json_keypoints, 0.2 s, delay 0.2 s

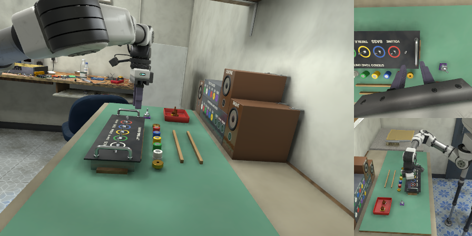R 666 121 97, -1 -3 -100, -6 100 -3, 35. Base. Camera 579 -616 272, 29 92 -27, 95 -27 12
{"arm": {"points": [667.2, 124.6, 216.9, 667.8, 94.0, 97.7, 664.6, 149.0, 96.3]}, "base": [0.0, 0.0, 0.000]}

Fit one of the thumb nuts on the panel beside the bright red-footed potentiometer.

{"arm": {"points": [727.7, 100.1, 196.8, 736.8, 73.5, 77.0, 718.5, 125.5, 76.7]}, "base": [-0.2, 0.0, 0.000]}
